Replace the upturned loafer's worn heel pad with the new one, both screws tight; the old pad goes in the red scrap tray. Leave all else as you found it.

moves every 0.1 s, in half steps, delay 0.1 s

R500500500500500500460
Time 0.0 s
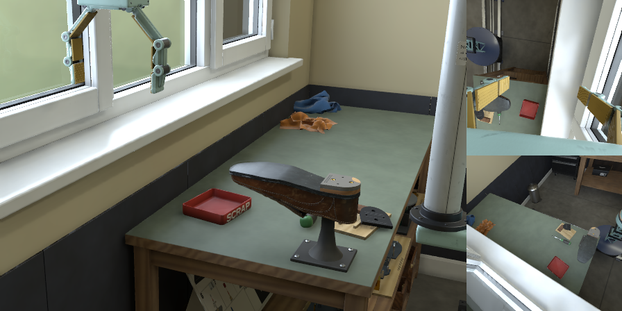C518 R442565557500600500408500538176e536429508

R508506512499504501460
R523516530497510503460
R542526554494516503460
R557532570493522504460
R564534577493526504460
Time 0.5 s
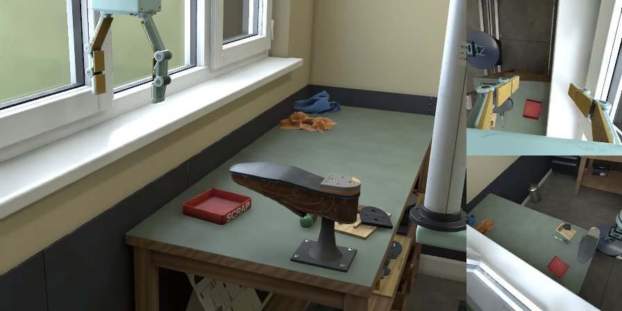C518 R448569565499600498411500546131e538429512

R570532577494526505460
R570532575494526505460
R574528573496528504460
R574528573496528504462
R575526569496528504500
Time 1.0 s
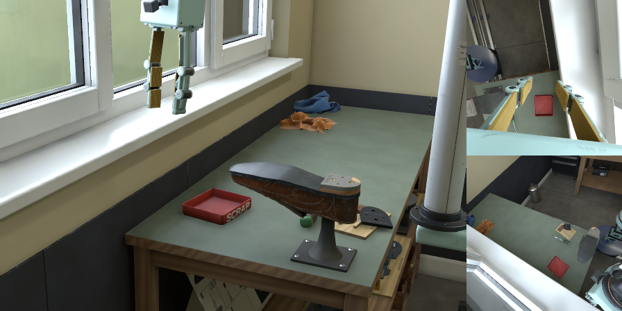C518 R467578585493599493426500567060e548429526

R578526569497528503500
R581524566497528503500
R583522565498528504500
R584520564498528504500
R584520561498528504500
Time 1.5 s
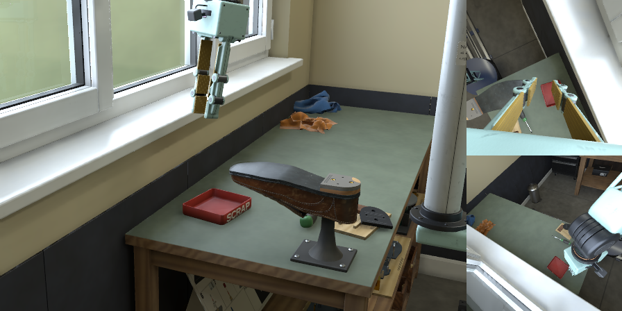C518 R488584603486599491445500584044e560429539

R589520560497530503500
R591518557499530501500
R590516555500530503500
R592514551500528503500
R595514548500530503500
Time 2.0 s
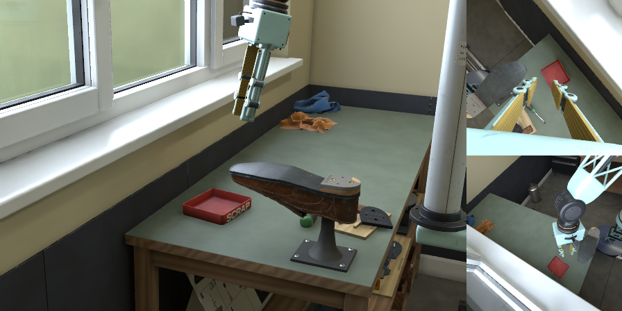C518 R514589619479597494472500596044e577428550

R596512547500530503500
R596510544500530503500
R599510542501530501500
R601508540500530500500
R602508536500530500500
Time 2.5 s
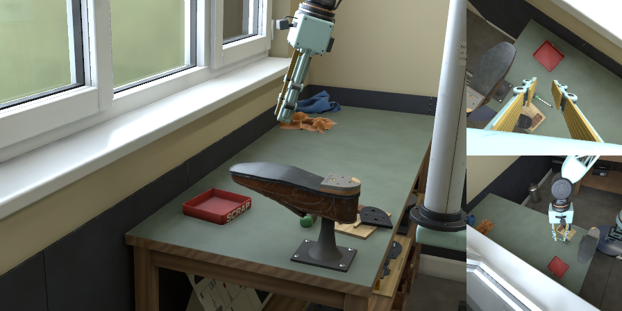C518 R537592630474597499497500600044e590426555

R602506533501530501500
R602506528501530501500
R602504528500530500500
R605504525501530499500
R605504522501530499500
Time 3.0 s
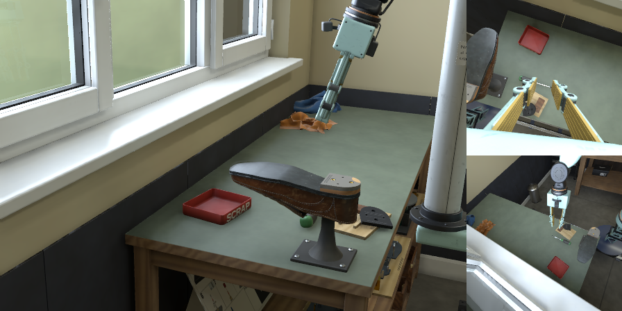C518 R564594638472596506524501597044e606424558

R606502516501530499500
R607502515501530499500
R607500509501530499500
R607500506501530499500
R596500503501526499500
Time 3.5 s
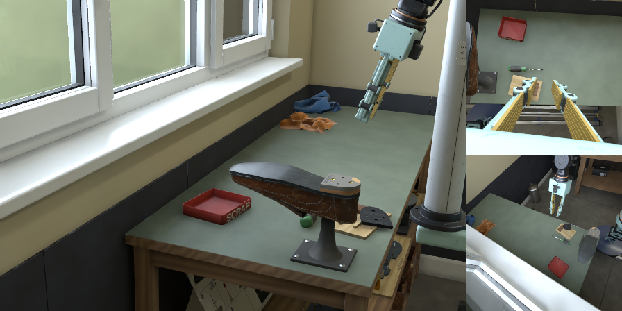C518 R592594642473595515550501587044e622421557

R578500501501522499500
R550500500500514497500
R520500501
R503500500
hold
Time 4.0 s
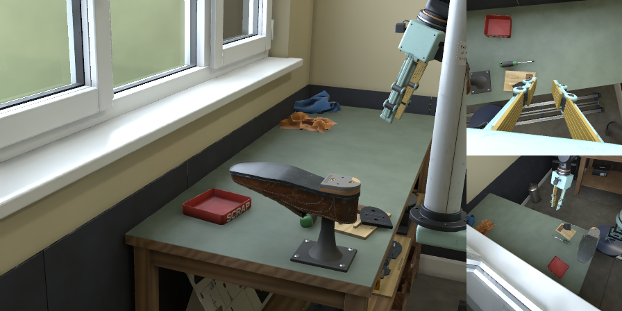C518 R607594642474595519561501579044e631419556

hold
B501500501
B502500503
B505500507
B508500511
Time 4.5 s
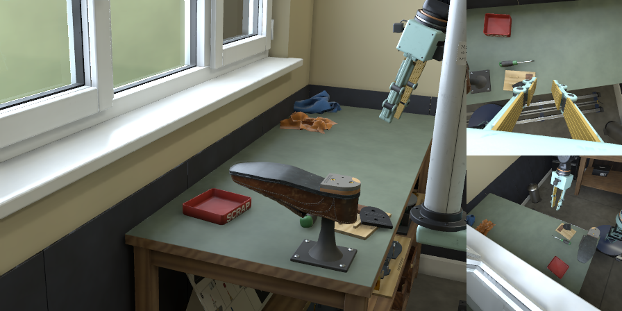C518 R606594643475595519561500579044e630419556

B511500515
B513500518
B516500521
B519499525
B522498529
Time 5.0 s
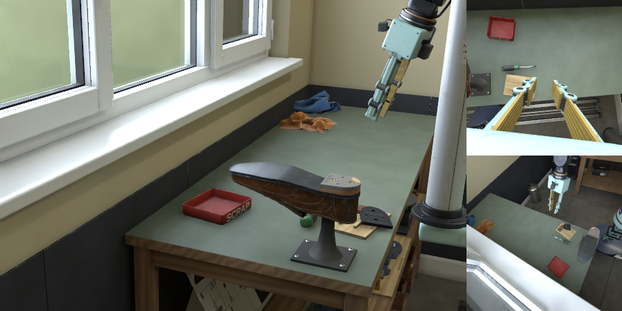C518 R596594647474595517556500583044e626419561

B525498532
B528498535
B531496538
B535494541
B538493544
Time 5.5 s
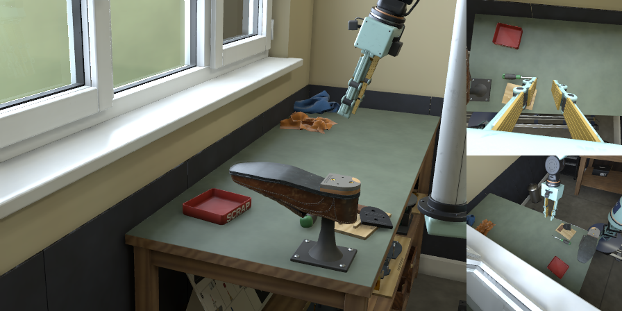C518 R578594654473595514545500590044e619419572

B541492546
B544489549
B548486551
B551484554
B553481556
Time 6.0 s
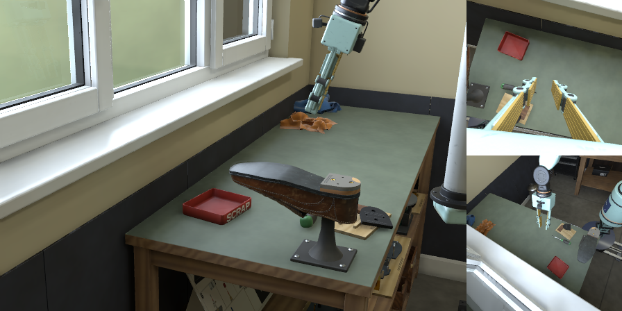C518 R555594662471595509528500596044e609419588

B555477558
B557473560
B558470561
B559466563
B560462564
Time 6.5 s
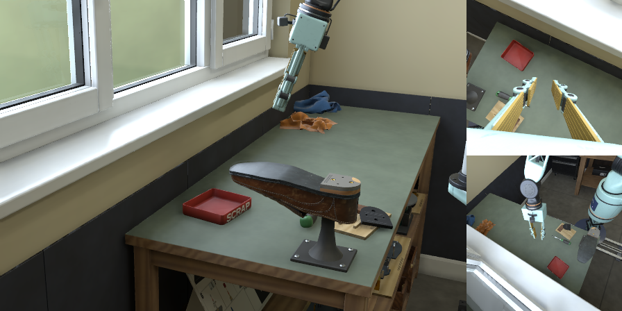C518 R533594668470595502507500600044e601419607

B560458566
B559454566
B558450567
B556446567
B554443567
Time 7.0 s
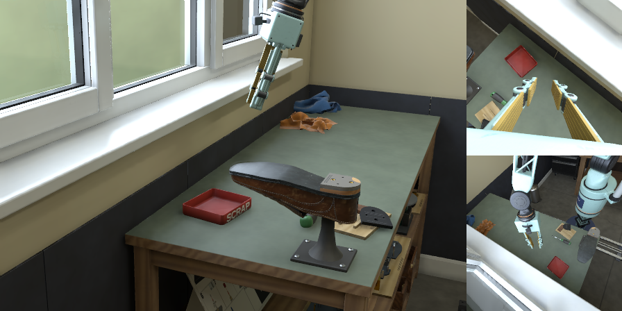C518 R516594669470595495482500598044e596419626

B552441568
B548439568
B544437567
B541435567
B537434566
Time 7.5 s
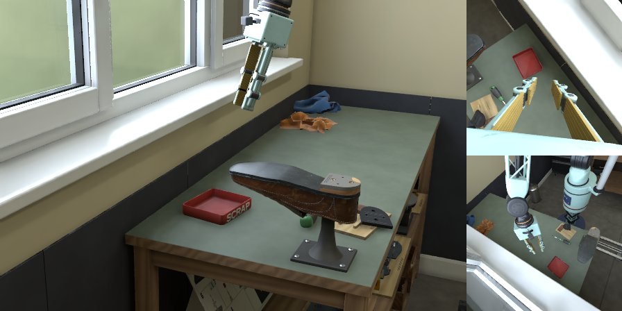C518 R509594664472595488459500591044e597419643

B532435565
B529435564
B525436563
B521437561
B517440560
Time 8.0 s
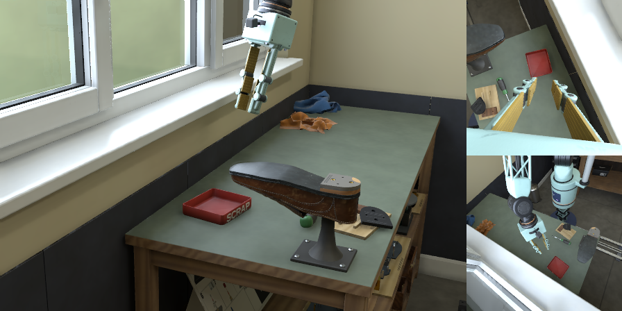C518 R513594655476595481438500579044e602419655

B513442558
B510444556
B508448554
B505451551
B502455549
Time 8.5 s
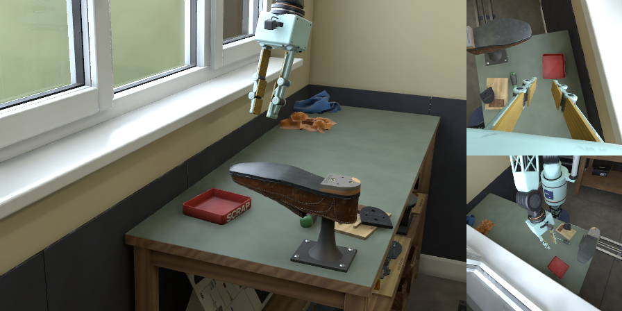C518 R523594642480595477424500564044e610419661

B501458546
B500461543
B499465541
B498468538
B497472534
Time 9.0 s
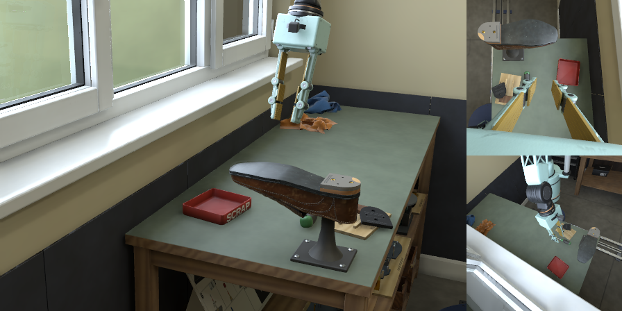C518 R537594630484595474414500551044e619419664

B496475531
B496479528
B497481525
B497484521
B497487517
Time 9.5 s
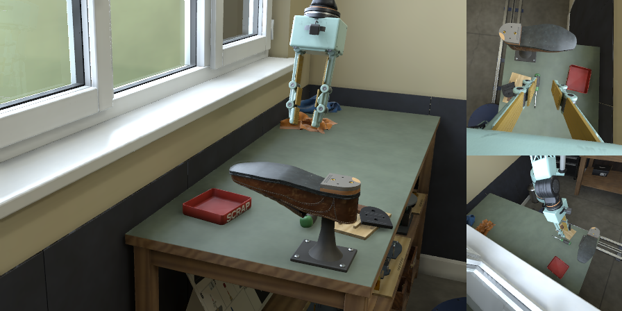C518 R547594622487595472409500542044e626419664

B498490514
B498493511
B499496507
hold
hold
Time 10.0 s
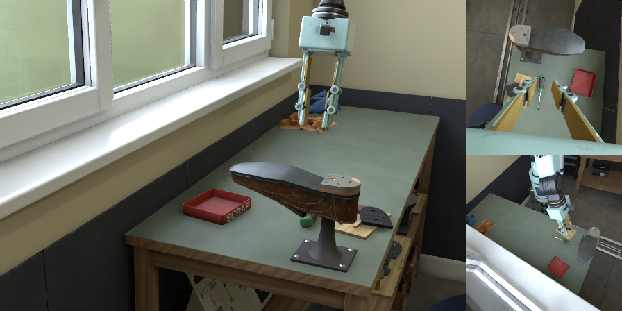C518 R552594618488595471408500538044e629419664

hold
hold
hold
hold
hold
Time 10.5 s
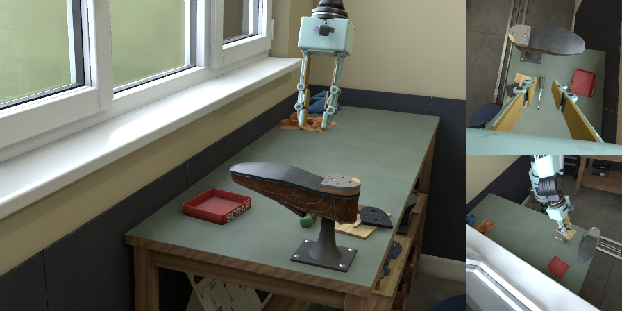C518 R552594618488595471408500538044e629419664

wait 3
R501526501506500497500
R504554502511500495500
R504584502517500492500
R508598506520500492500
R508604506523502492500
R507604504524502494500
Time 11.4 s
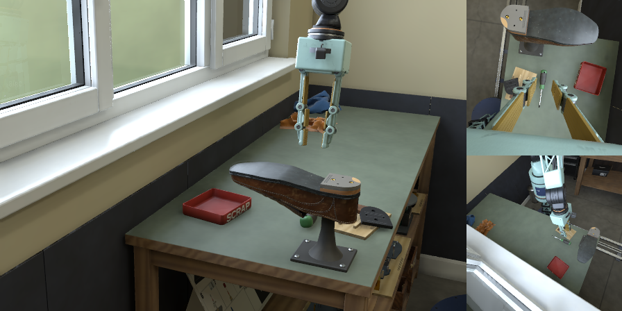C518 R553609619494598481407501538044e620428657

R507598504520500495500
R506592503516500496500
R503586500511500498500
R502578496508500500500
R499564496
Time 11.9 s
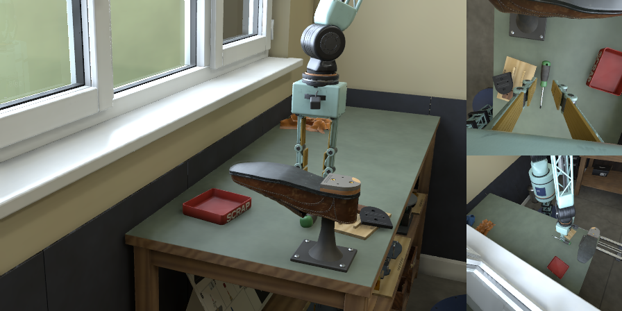C518 R554635620500600496408502538044e607446645

R499546496
R500524497
R499508499
R500500500
hold
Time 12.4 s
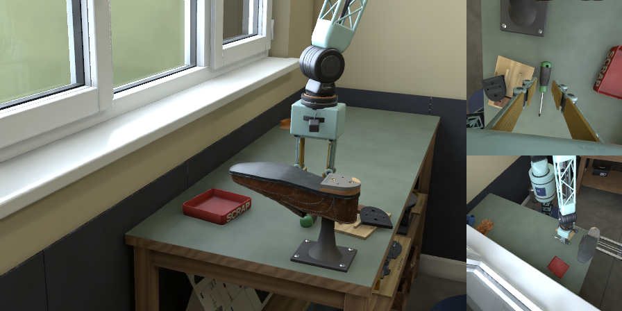C518 R554645619500600498408500538044e602454641

hold
hold
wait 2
R497514494500500500496
R493528487
R491540481500502500500
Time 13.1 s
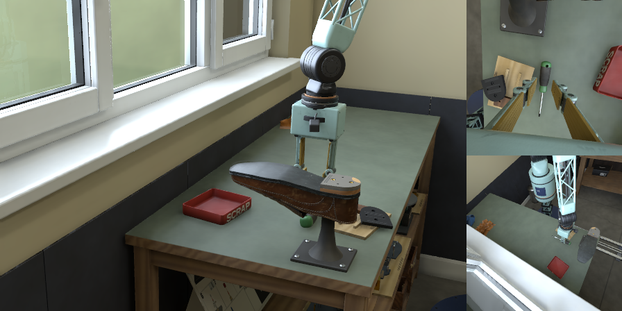C518 R554646618499600498408500538044e601455640

R491540481
R495534489
R499526496
R500514500
R500508500
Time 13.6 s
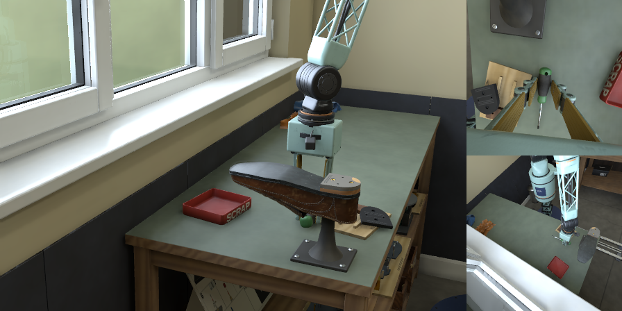C518 R552655615500600499408500539040e597463636

hold
R500500500
hold
R500500500500500500460
hold
hold
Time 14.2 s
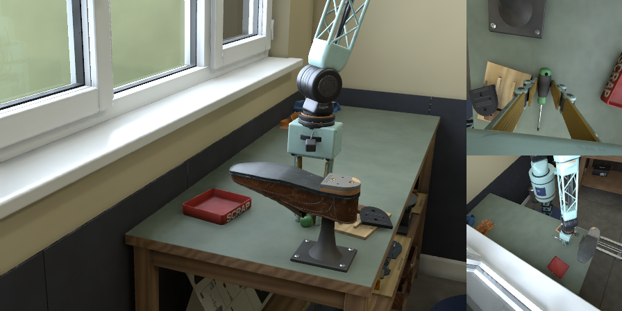C518 R552656615499600498408500539040e597464636

hold
hold
hold
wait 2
R501488501492500500500
R501476504484500501500
